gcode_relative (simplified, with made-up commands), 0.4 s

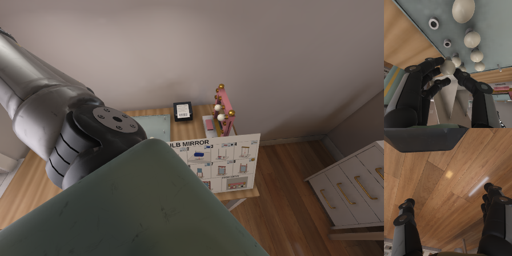R 92 -351 411, 0 -12 -99, 100 4 -1, 126, tips 0 -79 143, 23 77 145, 0 78 144, -23 78 145. L 115 580 863, 15 -46 -87, 94 34 -2, 22, tips 0 19 144, 23 -16 147, 0 -21 147, -23 0 143. Base. Head 49 53. Camera 100 58 1526, 40 45 -80, 75 -66 0

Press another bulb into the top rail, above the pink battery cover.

T2 G91 G1 X68.0 Y0.9 Z62.2 A-1.0 B-19.3 C-17.5 S7.5
T2 M100 (thumb) 0.0 -2.3 0.1
T2 M100 (index) 0.0 2.1 0.1
T2 M100 (middle) 0.0 2.0 -0.7
